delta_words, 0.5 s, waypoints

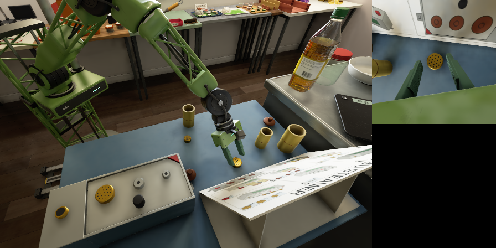R 188 560 350, 38 82 -42, -74 0 -67, 55. Base. Camera 1508, -1 72 69, 100 1 0

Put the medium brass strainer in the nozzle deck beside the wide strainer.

R right 6 down 19 near 7 tipaway 0 B500500500
